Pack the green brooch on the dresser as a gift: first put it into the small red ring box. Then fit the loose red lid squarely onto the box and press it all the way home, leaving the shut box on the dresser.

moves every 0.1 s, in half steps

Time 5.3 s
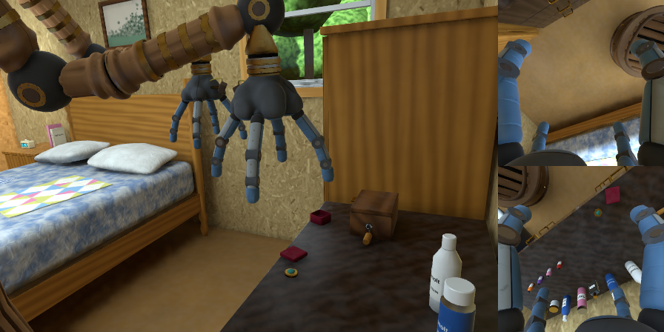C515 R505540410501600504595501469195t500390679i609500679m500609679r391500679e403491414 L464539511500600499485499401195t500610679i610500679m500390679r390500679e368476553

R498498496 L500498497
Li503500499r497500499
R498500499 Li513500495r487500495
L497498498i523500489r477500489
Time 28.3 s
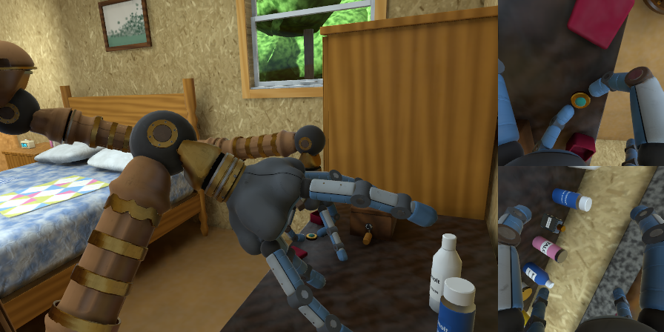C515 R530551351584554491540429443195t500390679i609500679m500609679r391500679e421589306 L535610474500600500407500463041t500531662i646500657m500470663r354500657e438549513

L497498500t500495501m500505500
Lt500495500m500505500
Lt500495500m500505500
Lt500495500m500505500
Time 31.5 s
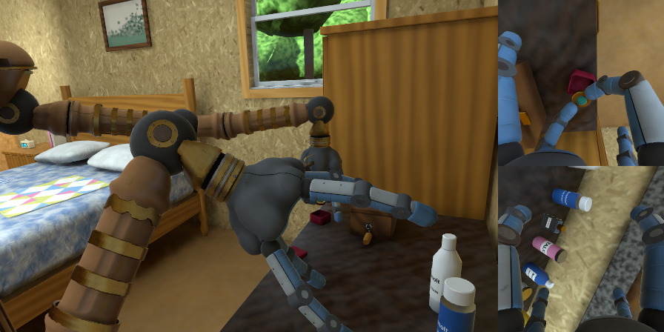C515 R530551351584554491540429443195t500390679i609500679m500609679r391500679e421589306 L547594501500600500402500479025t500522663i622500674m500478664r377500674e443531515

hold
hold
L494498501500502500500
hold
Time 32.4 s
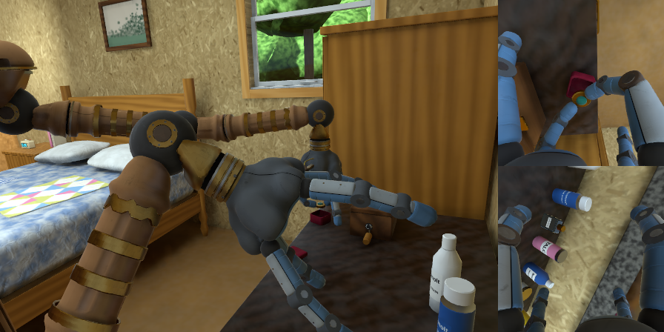C515 R530551351584554491540429443195t500390679i609500679m500609679r391500679e421589306 L547598501500600500402500479025t500522663i622500674m500478664r378500674e443532514

L497526500498500499500
L497518500
L497514500
hold
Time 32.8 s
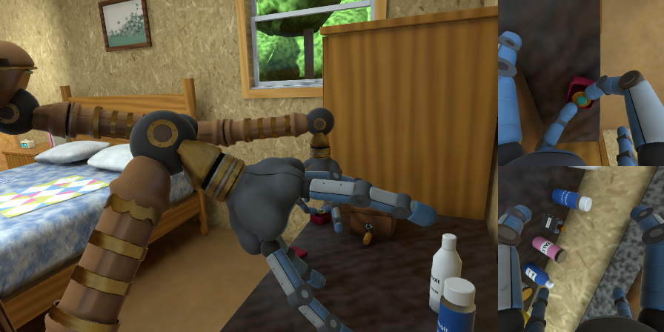C515 R530551351584554491540429443195t500390679i609500679m500609679r391500679e421589306 L547603500500600500402500479025t500522663i622500674m500478664r378500674e443535513

hold
hold
Lt500498498m500505497
Lt500499499m500502499
Lt500501500m500499500
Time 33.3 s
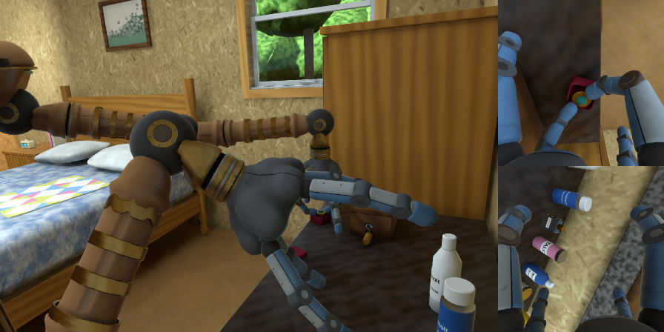C515 R530551351584554491540429443195t500390679i609500679m500609679r391500679e421589306 L547603500500600500402500479025t500522663i622500674m500478664r378500674e443535514

Lt500501500m500498500
Lt500502500m500497500
Lt500503500m500497500
Lt500506500i504500498m500494500r496500498
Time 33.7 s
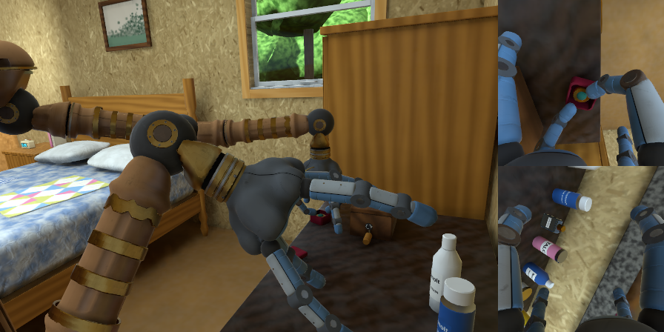C515 R530551351584554491540429443195t500390679i609500679m500609679r391500679e421589306 L547603500500600500402500479030t500525663i622500674m500475663r377500674e443535514

Li514500492r486500491
Lt500503500i516500489m500497500r485500490
L496498502i514500490r486500490
Li511500491r489500491
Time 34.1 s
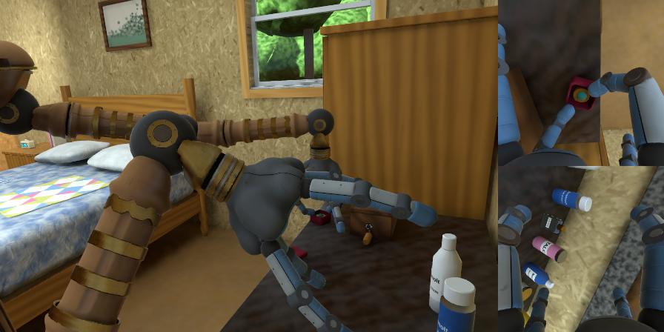C515 R530551351584554491540429443195t500390679i609500679m500609679r391500679e421589306 L547603501500600500402500479038t500529663i639500663m500471663r361500663e443535514

L496488499499498494500i508500494r492500494
L492476497498496489500r495500496e484514538
L489466494499494482500i502500498e478522556
L489460492500494477500r499500499
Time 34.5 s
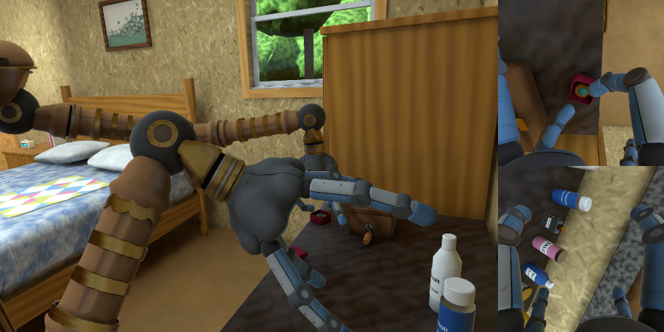C515 R530551351584554491540429443195t500390679i609500679m500609679r391500679e421589307 L546598499511599500403510476038t500529663i645500658m500471663r354500658e439538523

L485462486498492473500
L485462484496492469500
L483468482495492466500r498500498
L482470481495492466500
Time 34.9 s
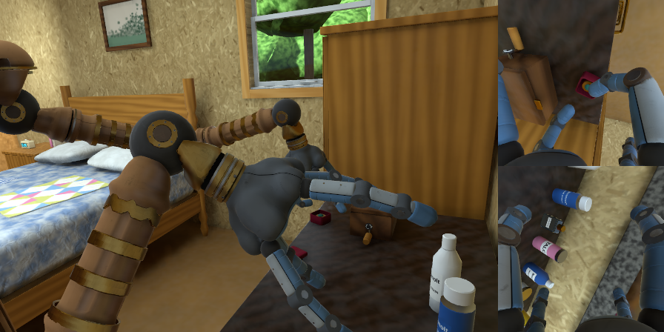C515 R530551351584554491540429443195t500390679i609500679m500609679r391500679e421589307 L544590495534594500410532470038t500529663i646500658m500471663r356500660e429549535

L483474477493492467500
L482478474493492467500
L479482474493492467500
L479482474493492467500e456552515
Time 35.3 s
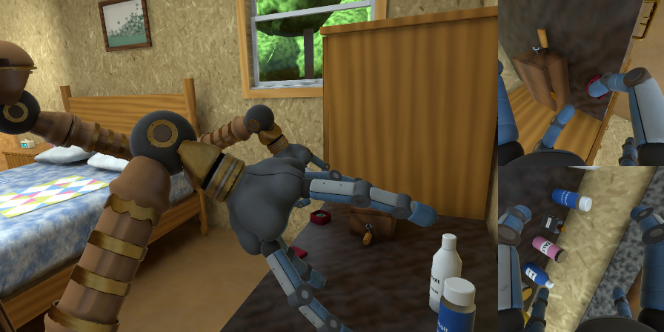C515 R530551351584554491540429443195t500390679i609500679m500609679r391500679e421589307 L541585490556583499423552462038t500529663i646500658m500471663r356500660e419562541

L482480474493492467500
L481480473493494467500
L481478473493494467500
L482476474493494467500
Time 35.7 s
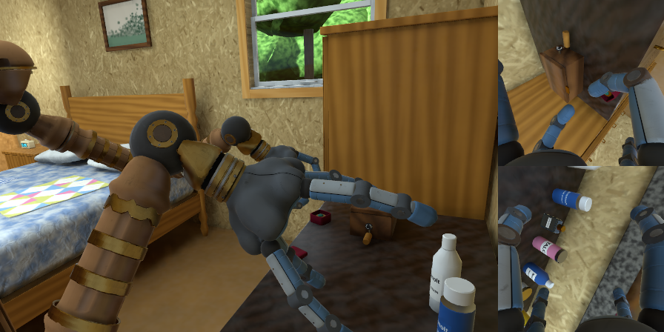C515 R530551351584554491540429443195t500390679i609500679m500609679r391500679e421589307 L538580484573568498438565456038t500529663i646500658m500471663r356500660e409573542

L482474474493496472500
L484474478494496475500
L487478480495496481500
L489482484497498488500e489514494
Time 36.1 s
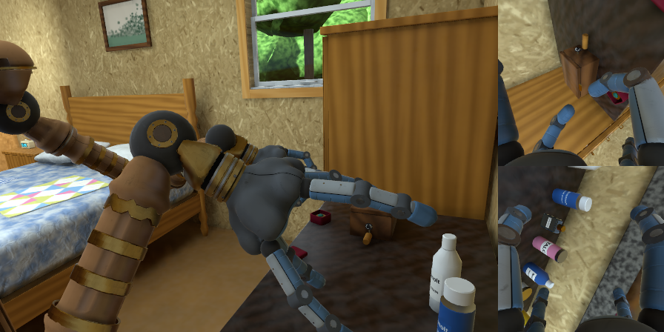C515 R530551351584554491540429443195t500390679i609500679m500609679r391500679e421589307 L535574479585553498453573451038t500529663i646500658m500471663r356500660e403582538

hold
L497496500500500497500
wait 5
L499498502
hold
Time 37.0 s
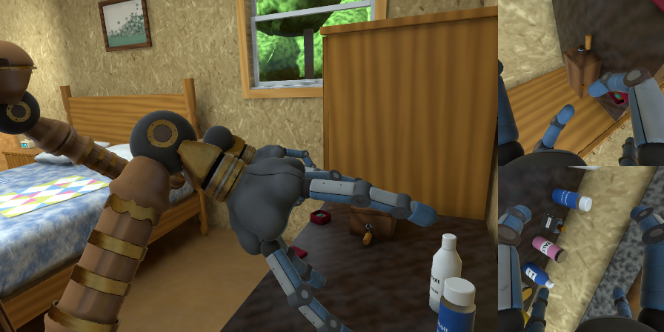C515 R530551351584554491540429443195t500390679i609500679m500609679r391500679e421589307 L535573478586552498454574451038t500529663i646500658m500471663r356500660e402583538

L499498502
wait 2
Lt500503502i499500501m500497502r499500498
Lt500519512i490500508m500480513r507500505
Lt500544518i478500515m500450519r520500513
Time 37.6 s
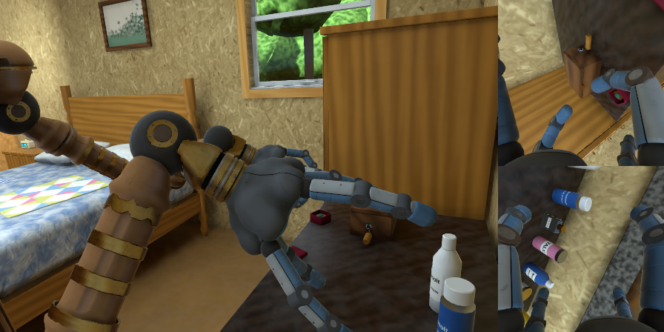C515 R530551351584554491540429443195t500390679i609500679m500609679r391500679e421589307 L535573478586552498454574451063t500542672i640500662m500459672r364500666e402582538

Lt500564514i470500518m500431513r527500515
Lt500557503i474500513m500447503r520500509
Lt500534497m500466496
Lt500514496r504500500
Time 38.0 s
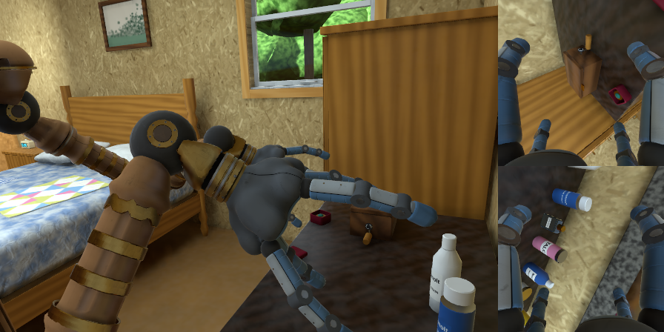C515 R530551351584554491540429443195t500390679i609500679m500609679r391500679e421589307 L535573478586552498454574451189t500605680i612500678m500397681r389500679e402582538

Lt500506498i498500501
hold
Lt500499500i498500500m500500499r501500500
L494504495499500504500t500486500i493500500m500506499r506500500
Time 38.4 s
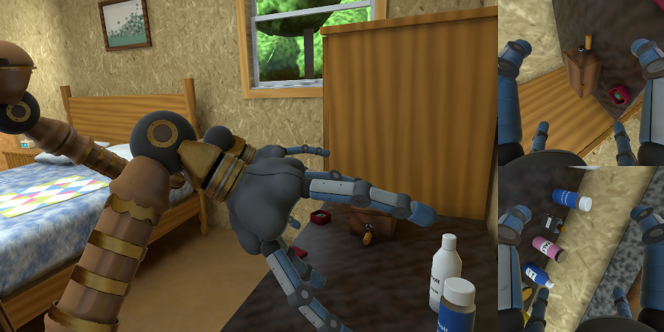C515 R530551351584554491540429443195t500390679i609500679m500609679r391500679e421589307 L535573478586552498454574451195t500610679i609500679m500391679r391500679e402582538

L488512483499498512500i488500500m500511499r512500500
L485518474497498520500t500490500i488500500m500511500r512500500
L484522468497496528500t500494500i488500500m500512500r511500500
L483520467497496533500t500495500i488500500m500512500r512500500
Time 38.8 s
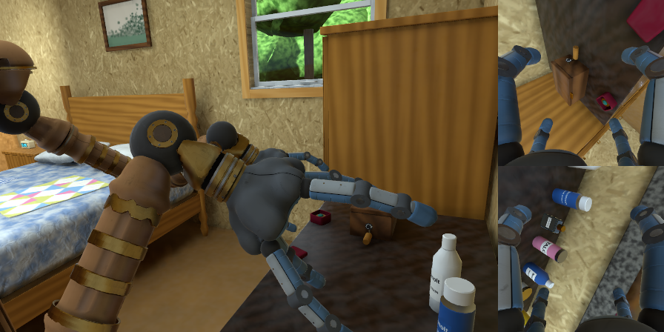C515 R530551351584554491540429443195t500390679i609500679m500609679r391500679e421589307 L532579472576566498443564448168t500594679i593500679m500406679r406500679e407580535

L481520468498496536500t500495500i488500500m500512500r512500500e555458477
L483518469497496538500t500495500i488500500m500512500r512500500e554456476
L485516474497494538500t500493500i488500500m500512500r512500500e554458468
L485516474497494538500t500492500i488500500m500512500r512500500e551460463
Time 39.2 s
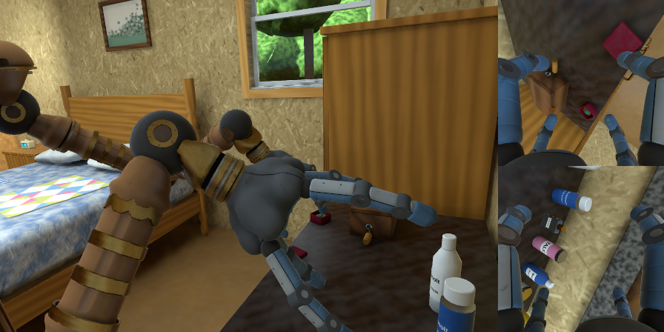C515 R530551351584554491540429443195t500390679i609500679m500609679r391500679e421589307 L528584465555584499430545444145t500586679i577500679m500422679r422500679e419571530

L486516472497494538500t500491500i488500500m500512500r512500500e549460459
L486516472499494537500t500491500i488500500m500512500r512500500
L485518471499494537500t500491500i488500500m500512500r512500500
L485520471498494536500t500491500i488500500m500512500r512500500
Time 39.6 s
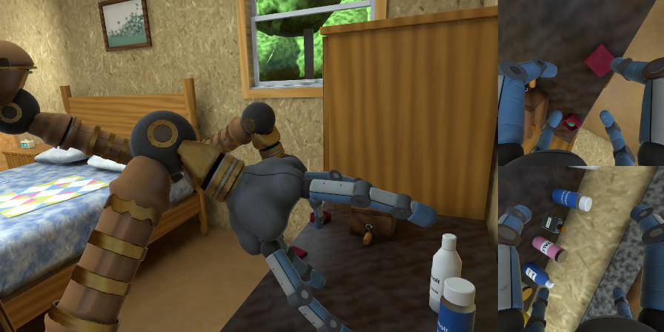C515 R530551351584554491540429443195t500390679i609500679m500609679r391500679e421589307 L525589458529596499423523440119t500574679i563500679m500436679r437500679e428563520

L485522471499494534500t500490500i488500500m500512500r512500500
L486524472500494533500t500488500i488500500m500512500r512500500e534462455
L486524472501494528500t500488500i488500500m500512500r512500500e531456469
L487522478501496521500t500488500i494500500m500511500r511500500e525464477
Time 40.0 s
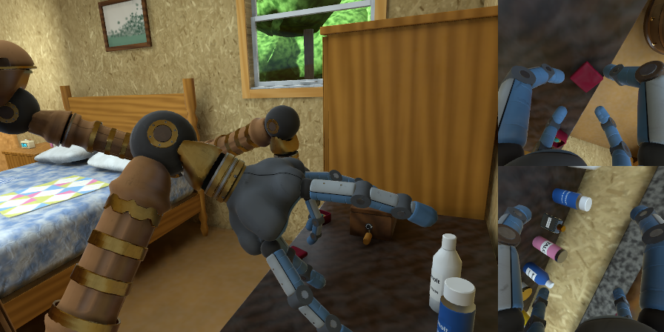C515 R530551351584554491540429443195t500390679i609500679m500609679r391500679e421589307 L521595452506600500423505437089t500560679i548500679m500451679r451500679e436556512

L488520483501498516500t500488500i495500500m500505500r505500500e517476481
L493512492498498509500t500487500i496500500m500504500r504500500e510486487
Lt500498499i495500499m500504499r505500499
L497498500t500492497i485500495m500515495r515500495
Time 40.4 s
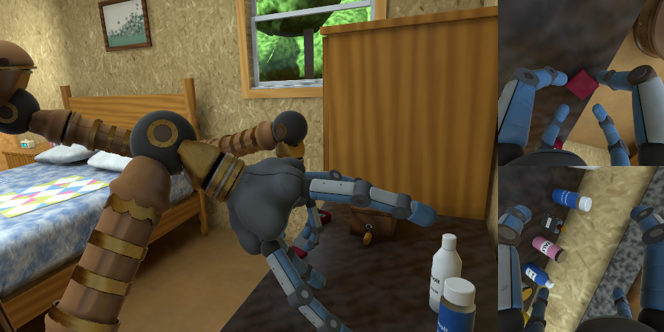C515 R530551351584554491540429443195t500390679i609500679m500609679r391500679e421589307 L520597450500600500423500436072t500549678i543500678m500457678r458500678e438553509

L497498500500500500500t500496500i499500500m499500500r499500500
L497498500t500493499i493500498m500506498r506500498
Lt500502501i507500502m500493502r493500502
L497508500t500500501m500495502
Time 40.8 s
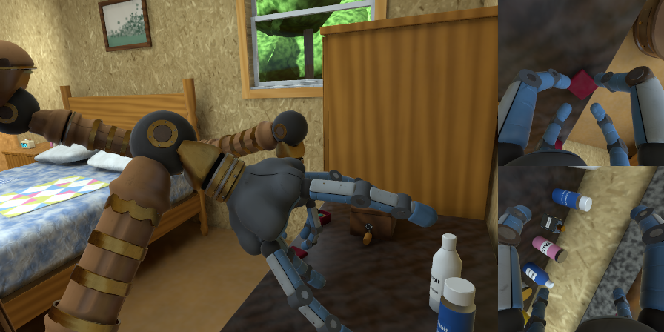C515 R530551351584554491540429443195t500390679i609500679m500609679r391500679e421589307 L520597450500600500423500436064t500544678i539500677m500460677r461500677e438553509

L494520501t500501501i506500502r494500502
L494528501
L497526500
L497522500
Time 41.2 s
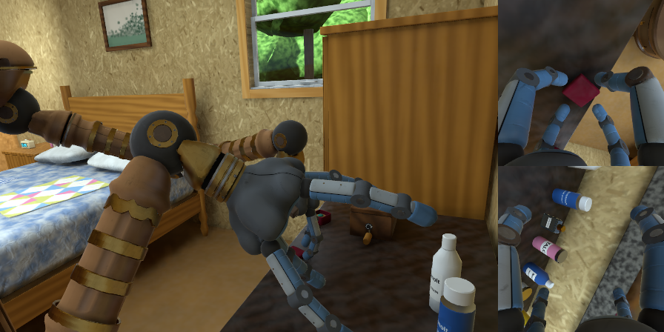C515 R530551351584554491540429443195t500390679i609500679m500609679r391500679e421589307 L520603450500600500423500436068t500544679i543500679m500457679r457500679e436556509

L497516500
L497510500
hold
hold
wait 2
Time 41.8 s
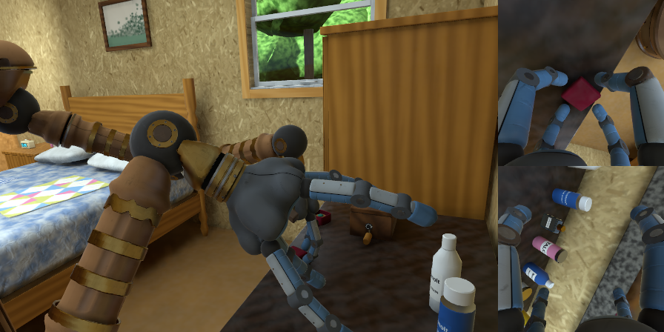C515 R530551351584554491540429443195t500390679i609500679m500609679r391500679e421589307 L520605450500600500423500436068t500544679i543500679m500457679r457500679e436557509

Lt500497500i497500500m500504500r503500500
Lt500491500i491500500m500509500r509500500
Lt500489500i488500500m500513500r512500500
Lt500488500i488500500m500513500r512500500
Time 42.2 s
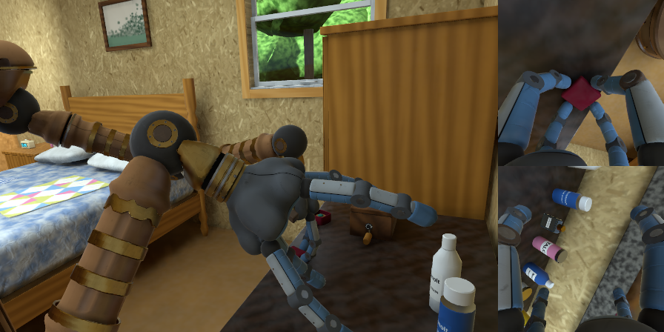C515 R530551351584554491540429443195t500390679i609500679m500609679r391500679e421589307 L520605450500600500423500436049t500535679i535500679m500466680r465500679e436557509

Lt500488500i488500500m500512500r512500500
Lt500498498i496500497m500506497r505500497
Lt500494495i489500493m500512492r512500493
Lt500490493i482500490m500519489r518500489
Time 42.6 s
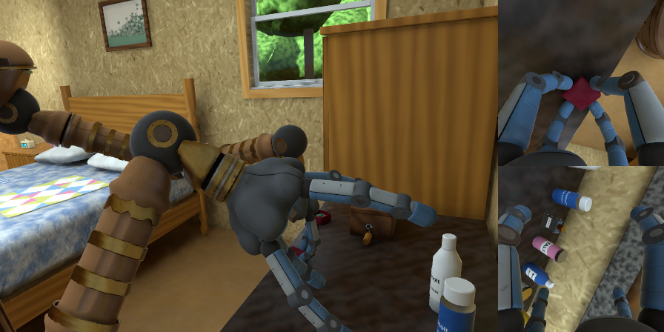C515 R530551351584554491540429443195t500390679i609500679m500609679r391500679e421589307 L520605450500600500423500436046t500533679i533500678m500468679r467500679e436557509

L499496502t500488494m500517491
L496488502t500489495i484499493r516499492
L496480502
L499474502m499516493
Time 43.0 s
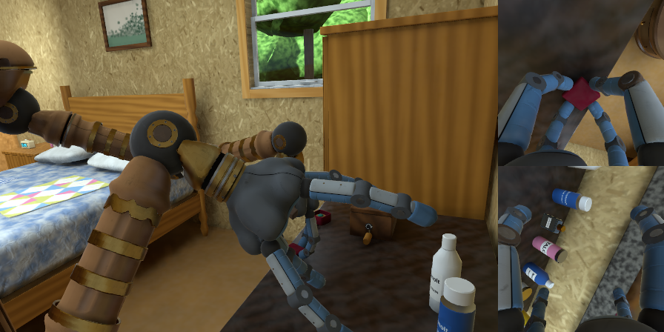C515 R530551351584554491540429443195t500390679i609500679m500609679r391500679e421589307 L520603450500600500423500436044t500532678i532500678m500469678r469500678e436556509

L499474502r515500494e510480500
L497474500e510476503
L499478502e509478504
L499486502e507484500
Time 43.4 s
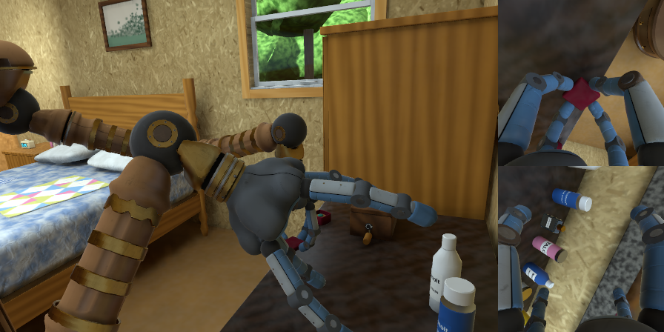C515 R530551351584554491540429443195t500390679i609500679m500609679r391500679e421589307 L520598450500600500423500436044t500532678i531500678m500469678r468500678e438552510

L498494503
hold
hold
L504486515e507480508
L511476531e509464522
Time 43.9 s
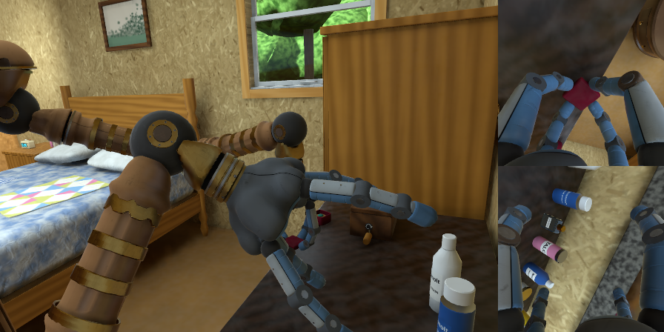C515 R530551351584554491540429443195t500390679i609500679m500609679r391500679e421589307 L520597451500600500423500436043t500532678i531500678m500469678r468501678e438550512

L521470551e508460526
L528474566
L534476581
L538484589
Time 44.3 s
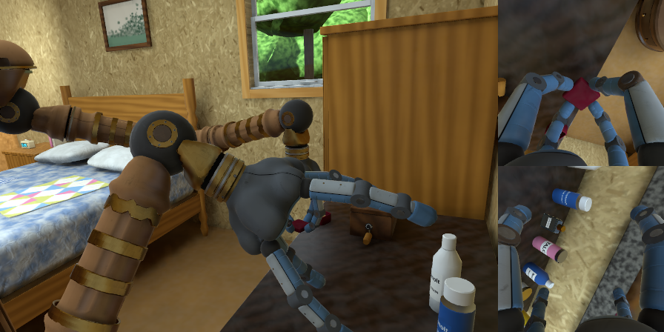C515 R530551351584554491540429443195t500390679i609500679m500609679r391500679e421589307 L526592465500600500423500436043t500532678i531500678m500469678r468501678e439543518

L540488593
L538490592
L539490590500498500500e507462510
L539488590i486501493m500515493r515499493
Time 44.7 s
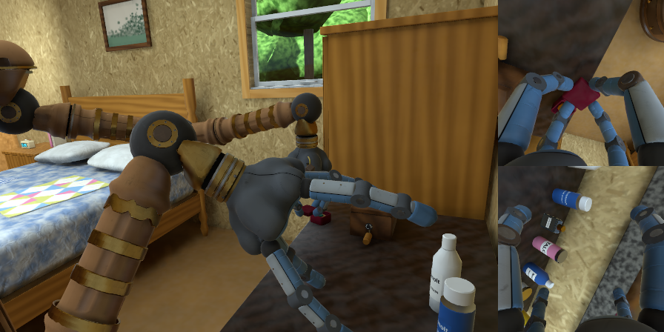C515 R530551351584554491540429443195t500390679i609500679m500609679r391500679e421589307 L535590485499600499424499435043t500532678i531500678m500469678r469501678e439537522

L538488592
L536488588
L531488579
L526488565
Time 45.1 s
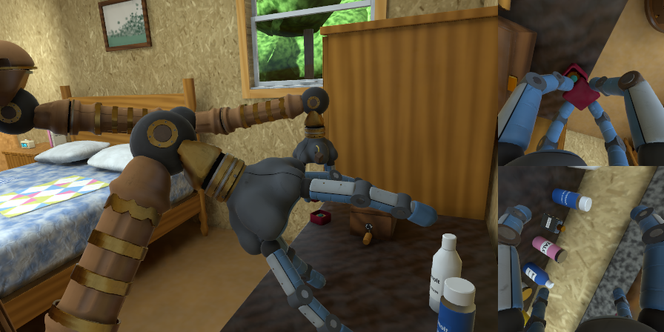C515 R530551351584554491540429443195t500390679i609500679m500609679r391500679e421589307 L544588504499600499424498435043t500532678i531501677m500469678r469500678e442529521

L520488550
L515490536
L507494520
hold
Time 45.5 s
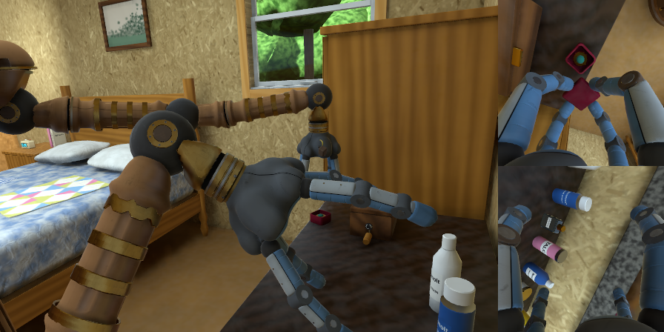C515 R530551351584554491540429443195t500390679i609500679m500609679r391500679e421589307 L548586512499600499424499435043t500532678i531501677m500469678r469500678e444523518

hold
hold
hold
hold
L494498498
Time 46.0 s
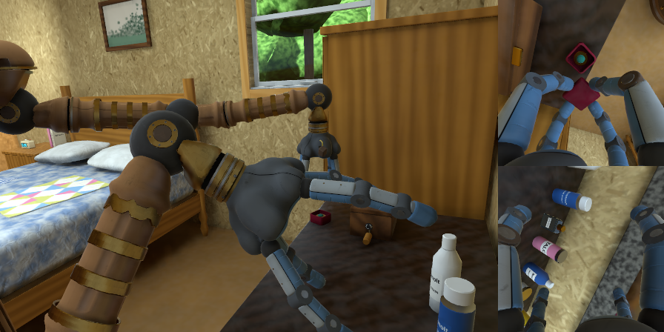C515 R530551351584554491540429443195t500390679i609500679m500609679r391500679e421589307 L548586512500600500424500435043t500532678i531501677m500469678r469500678e443523518

hold
hold
hold
L495506481
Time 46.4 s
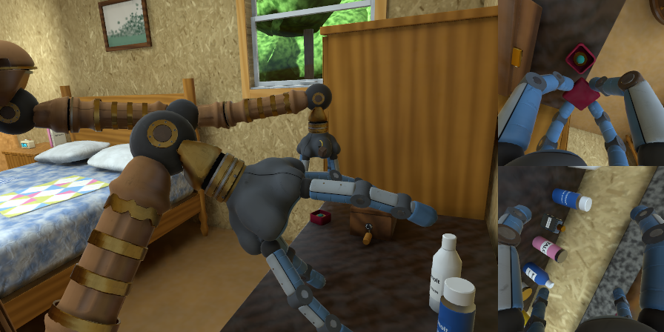C515 R530551351584554491540429443195t500390679i609500679m500609679r391500679e421589307 L548586512500600500424500435043t500532678i531501677m500469678r469500678e443524519

L492516461
L492526448
L492532451
L494538468
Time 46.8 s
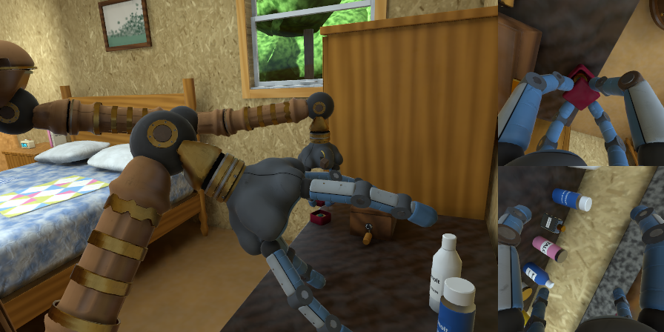C515 R530551351584554491540429443195t500390679i609500679m500609679r391500679e421589307 L547593501499600500424500435043t500532678i531501677m500469678r469500678e443529516

L496538489
L496526499e500506490
L496516502e499500494
L496510502t500489495i487499494m500514494r515500493e500498493
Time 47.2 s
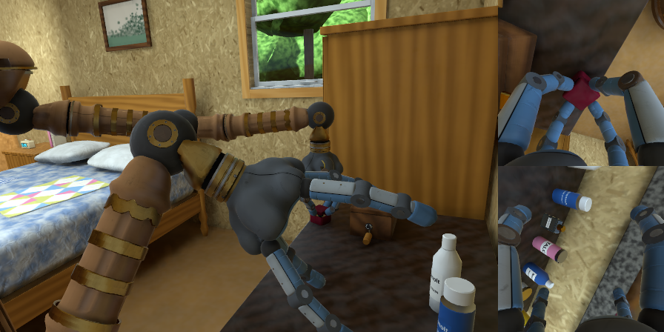C515 R530551351584554491540429443195t500390679i609500679m500609679r391500679e421589306 L547599501500600500424500435043t500532678i531501677m500469678r469500678e443531515

L497508500
L496504502
hold
hold
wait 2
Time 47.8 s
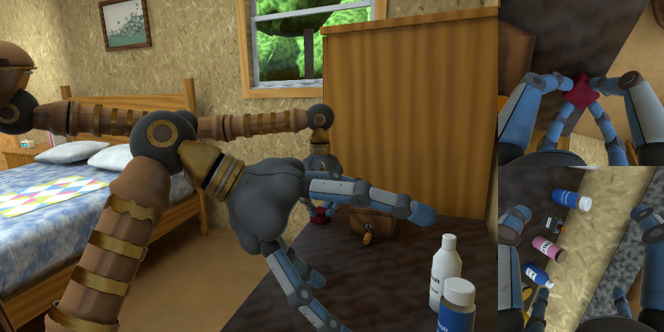C515 R530551351584554491540429443195t500390679i609500679m500609679r391500679e421589306 L547600501500600500424500435043t500532678i531500677m500469678r469500678e443532515

Lt500492497i489500496m500511496r511500495
Lt500497499i496500499m500504499r504500499
Lt500501500i501500500m500499500r499500500
Lt500501500r499500500
Lt500502499i501500499m500499499r499500499
Lt500502500i502500500m500498500r498500500
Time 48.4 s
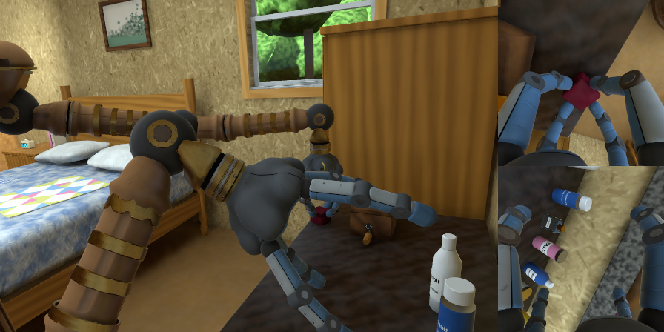C515 R530551351584554491540429443195t500390679i609500679m500609679r391500679e421589306 L547600501500600500424500435048t500534678i534500678m500467678r466500678e443532515

Lt500506500i506500500m500493500r494500500
Lt500509500i510500500m500490500r490500500
Lt500506501i508500501r492500501
Lt500503501i504500501m500496501r496500501
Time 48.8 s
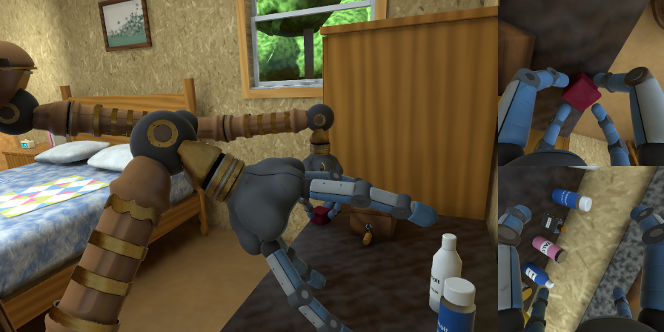C515 R530551351584554491540429443195t500390679i609500679m500609679r391500679e421589306 L547600501500600500424500435065t500542678i542500678m500458678r458500678e443532515

L497496500
L497490500
L496484499
L494480501
